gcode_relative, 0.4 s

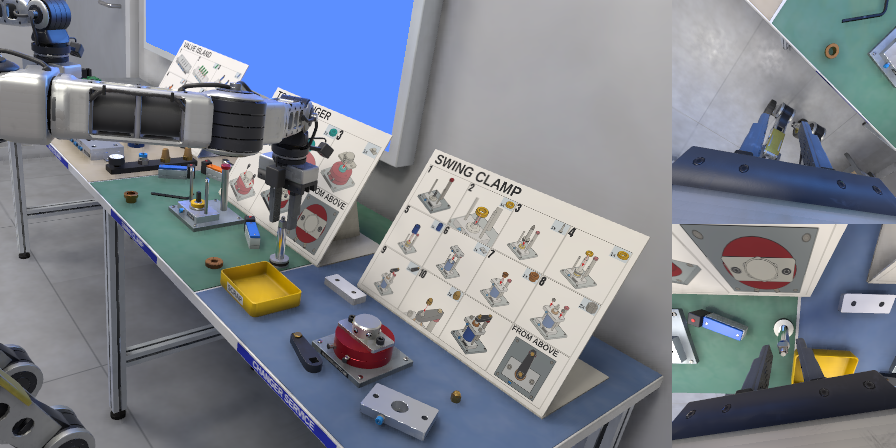R 552 -226 98, 0 0 -100, 12 -99 0, 34. L 310 229 197, -1 1 -100, 34 -94 -1, 42. Base. Camera -182 -1021 567, 68 61 -40, 70 -70 12

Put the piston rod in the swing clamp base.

T1 G91 G1 X0.0 Y0.3 Z-1.3 A0.0 B0.1 C0.2 S34.0
